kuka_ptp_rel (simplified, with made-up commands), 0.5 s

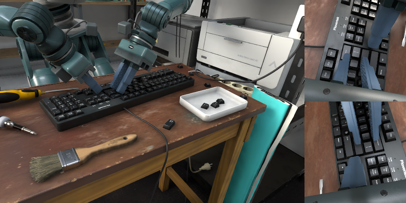R joints 45 46 -58 100 -94 67 -50, 445 -119 33, 1 58 -81, 100 -1 1, 0. L joints 68 18 -87 82 -92 53 -33, 474 -70 36, 0 -56 -83, -100 1 -1, 22. Torso joints 292. Base. Camera 921 -359 289, -64 60 -49, 65 75 7

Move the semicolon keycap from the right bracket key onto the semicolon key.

L: PTP_REL {A1 0.10, A2 -0.06, A3 -0.01, A4 -0.05, A5 0.09, A6 0.20, A7 -0.19}
L: GRIP(19.0)
